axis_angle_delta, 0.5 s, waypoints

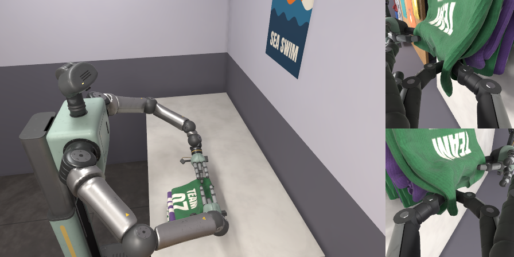R 557 -168 947, 1 86 -50, 0 50 86, 5, tips 0 -14 144, 23 89 140, 0 9 145, -23 89 140. L 558 2 944, 0 -87 -50, 1 50 -87, 4, tips 0 11 146, 23 -77 145, 0 -11 148, -23 -79 145. Base. Camera 365 -1031 1939, 12 83 -54, 99 -15 -1

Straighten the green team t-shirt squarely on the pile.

right position: 1.2 0.0 -0.6; gripper: 0.0; thumb: 0.0 0.8 -0.3; index: 0.0 0.1 0.0; middle: 0.0 -1.0 -0.4; ring: 0.0 0.1 0.0
left position: 1.1 0.2 -0.7; rotation: 0.80 -0.06 0.60 0.1; gripper: 0.0; thumb: 0.0 -1.2 -0.6; index: 0.0 -0.1 0.0; middle: 0.0 1.8 -0.8; ring: 0.0 0.0 0.0
base: 0.0 0.0 0.0
